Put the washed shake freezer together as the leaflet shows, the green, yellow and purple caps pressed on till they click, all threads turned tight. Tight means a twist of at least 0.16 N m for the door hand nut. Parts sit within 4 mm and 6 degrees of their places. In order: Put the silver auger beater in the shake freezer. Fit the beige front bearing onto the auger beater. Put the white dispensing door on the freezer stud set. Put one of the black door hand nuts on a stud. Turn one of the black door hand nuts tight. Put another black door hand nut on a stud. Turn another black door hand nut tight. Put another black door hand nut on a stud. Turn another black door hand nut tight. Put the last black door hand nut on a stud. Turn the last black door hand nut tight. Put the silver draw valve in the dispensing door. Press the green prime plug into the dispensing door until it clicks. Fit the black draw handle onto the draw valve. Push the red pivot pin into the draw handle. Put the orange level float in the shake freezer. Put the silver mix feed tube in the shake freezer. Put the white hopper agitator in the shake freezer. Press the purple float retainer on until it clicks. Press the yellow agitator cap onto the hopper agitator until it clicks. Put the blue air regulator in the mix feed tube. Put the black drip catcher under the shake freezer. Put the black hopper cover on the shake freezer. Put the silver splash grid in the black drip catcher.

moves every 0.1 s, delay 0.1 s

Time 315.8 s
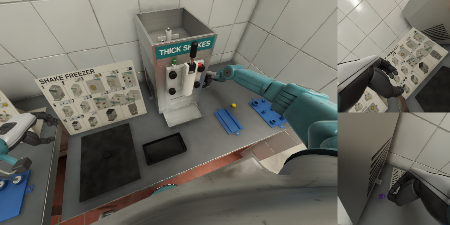C556 R551630395467594496488500599000t516540622i517550623m506544566e595566307 L401591294494595531518531407036t516479624i524428625m506428625e371548194

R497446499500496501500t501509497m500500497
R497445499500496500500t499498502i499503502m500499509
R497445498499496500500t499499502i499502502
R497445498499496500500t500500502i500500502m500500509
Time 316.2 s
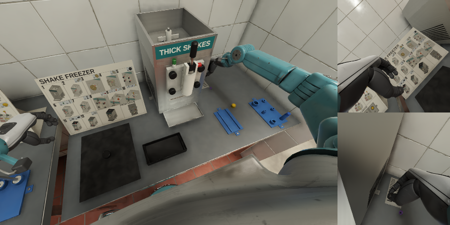C556 R550607394467594494483500599000t515539624i516553625m506543571e601558308 L401591294494595531518531407036t516479624i524428625m506428625e371548194

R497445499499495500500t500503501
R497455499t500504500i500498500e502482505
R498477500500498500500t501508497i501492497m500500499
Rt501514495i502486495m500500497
